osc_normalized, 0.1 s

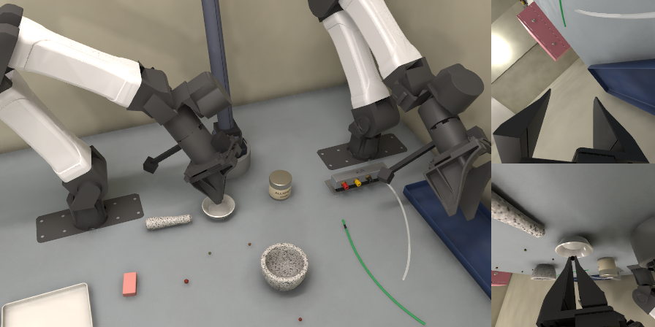R 128 -63 39, 39 46 -80, -85 52 -12, 7. L 356 294 109, 94 -7 -32, -14 79 -59, 75. Camera 749 -229 711, -70 25 -67, 33 94 1

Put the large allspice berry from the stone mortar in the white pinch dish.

[-0.006, 0.002, -0.035, 0.007, -0.001, -0.001, 0.84, 0.000, 0.000, 0.000, 0.000, 0.000, 0.000, -1.00]
